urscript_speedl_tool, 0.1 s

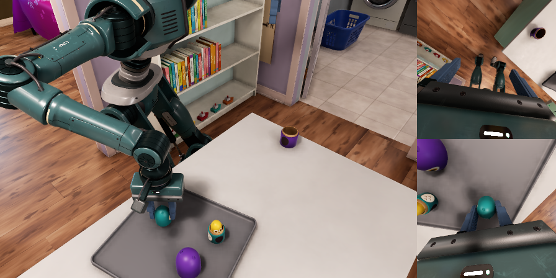R -120 619 462, -1 100 0, -100 -1 4, 38. L 212 339 1040, 0 100 0, -28 0 -96, 110. Base. Camera 660, -1 64 77, 100 1 0

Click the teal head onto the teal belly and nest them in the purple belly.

speedl(in_tool([0.032, -0.110, -0.104, 0.01, 0.00, 0.07]), a=5) # right
rq_move(254) # right
speedl(in_tool([0.000, 0.000, 0.000, 0.00, 0.00, 0.00]), a=5) # left
rq_move(0) # left
set_base([0.000, 0.000, 0.00])
